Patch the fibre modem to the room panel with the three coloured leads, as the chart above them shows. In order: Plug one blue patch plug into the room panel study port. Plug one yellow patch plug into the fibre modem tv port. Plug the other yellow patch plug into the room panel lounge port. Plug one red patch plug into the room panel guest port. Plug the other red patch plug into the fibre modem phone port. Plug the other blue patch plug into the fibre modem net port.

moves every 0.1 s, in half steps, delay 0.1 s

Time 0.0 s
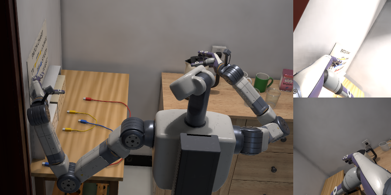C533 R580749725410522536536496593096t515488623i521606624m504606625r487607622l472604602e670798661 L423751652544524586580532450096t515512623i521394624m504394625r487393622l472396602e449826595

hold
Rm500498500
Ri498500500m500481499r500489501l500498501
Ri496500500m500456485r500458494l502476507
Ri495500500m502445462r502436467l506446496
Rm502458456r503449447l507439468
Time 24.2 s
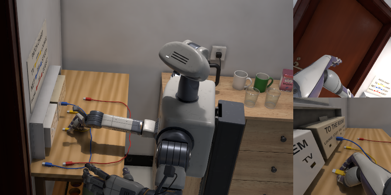C533 R433846701437577498498500600004t515533625i515561626m506543574r490540566l479539560e547813667 L491716492458524588589532533096t515512623i521394624m504394625r487393622l472396602e535795470

Rt500507498i501492498m500500499r500500499l500500499
R503490497t501513496i502486495m500500497r500500497l501500497
R508472494500502500500t502518494i503482493
R512448484500504500500m500500497r500500497
R512430470497506500500t502518494m500500497r500500497l501500497
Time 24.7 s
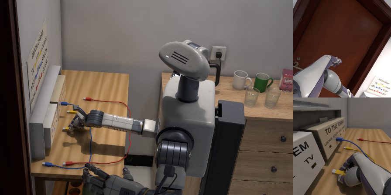C533 R434843700437577499499500600002t515534624i516559625m506544572r490540564l479539557e548813666 L491716492458524588589532533096t515512623i521394624m504394625r487393622l472396602e535795470

R507426463497506500500m500500497e490502490
R500432465497506500500m500500497r500500497e483500492
R491450475m500500497r500500497l500500498
R480476487
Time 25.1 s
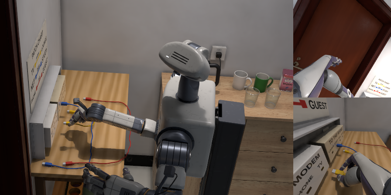C533 R435829693436577500503502600002t515534624i516559625m506544568r490540560l480539555e545813664 L491716492458524588589532533096t515512623i521394624m504394625r487393622l472396602e535795470

R479492497m500500497r500501497l500501498
R487500499
Rm500500497l500501499
R500500500
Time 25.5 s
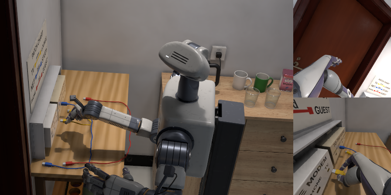C533 R432827692437577500503502600002t515534624i516559625m507544565r491540557l479540552e542813663 L491716492458524588589532533096t515512623i521394624m504394625r487393622l472396602e535795470

Rm500501498r499501499l500501499
hold
hold
Rr500502499l500501499
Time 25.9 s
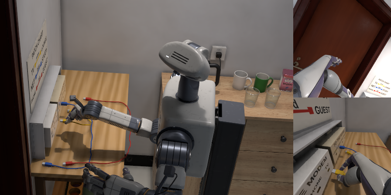C533 R432827692437577500503502600002t515534624i516559625m507545563r490541557l479541551e542813663 L491716492458524588589532533096t515512623i521394624m504394625r487393622l472396602e535795470

hold
R494500500
R486500501
R483500501
R484500499
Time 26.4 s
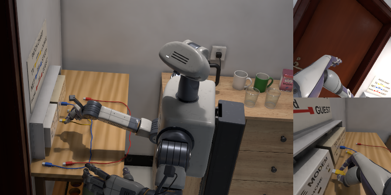C533 R430827693436577500503502600003t515534624i516559625m507545563r490543556l478542551e540813663 L491716492458524588589532533096t515512623i521394624m504394625r487393622l472396602e535795470

R490500499
R490500499
R492500500
R490500499
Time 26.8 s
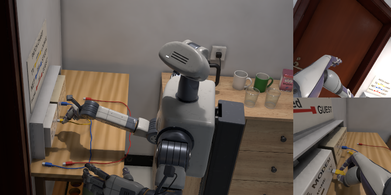C533 R428827692437577500503502600003t515534624i516559625m507545563r490543556l478542551e538812663 L491716492458524588589532533096t515512623i521394624m504394625r487393622l472396602e535795470

R491500497
R491500497
hold
hold
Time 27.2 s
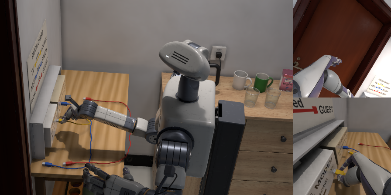C533 R427827692437577500503502600002t514534624i516559625m507545563r490543556l478542551e537812663 L491716492458524588589532533096t515512623i521394624m504394625r487393622l472396602e535795470

hold
Rt504518494
R494500497t505527488i505474488r500500501l500500501
R491500495t506536482i507466481
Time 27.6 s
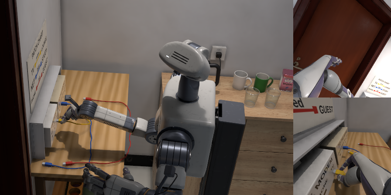C533 R426827692437577500503502600002t514535624i516559625m507545563r490543556l478542551e537812663 L491716492458524588589532533096t515512623i521394624m504394625r487393622l472396602e535795470

R486500492t507536482i508465481
R484500491i508465480r500500499
R483502489
R481502488l501500499
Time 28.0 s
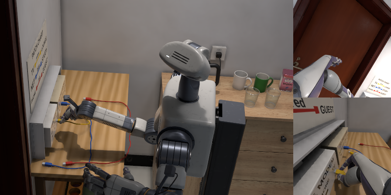C533 R425827692437578501504502600001t515536624i516559626m507545563r490543556l478542551e535812662 L492716492458524588589532533096t515512623i521394624m504394625r487393622l472396602e535795470

R475502488
R473502488
R473502488499498501500t506534483i508463480
R477502492
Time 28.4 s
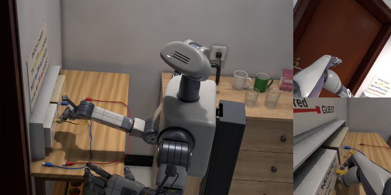C533 R424827692437578501504502600000t514538623i515561626m507545563r490543556l478542551e533812661 L492716492458524588589532533096t515512623i521394624m504394625r487393622l472396602e535795470

R481502494
R489504498
R493504499
hold
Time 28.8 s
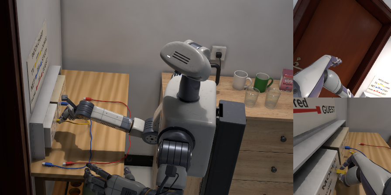C533 R423827692437578501504502600000t513538623i515561626m507545563r490543556l478542551e533811661 L492716492458523588589532534096t515512623i521394624m504394625r487393622l472396602e535795470

hold
hold
R499502499
R506500500
Re507500510
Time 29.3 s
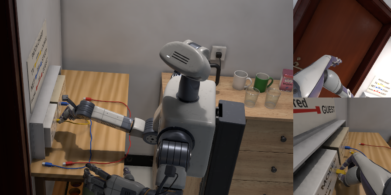C533 R424827692437577500503502600000t514538623i515561626m507545563r490543556l478542551e534812662 L491716492458524588589532534096t515512623i521394624m504394625r487393622l472396602e535795470

Rt505533482
R499498499
R494500500t504526488i506470486
Rt502509497i502489497
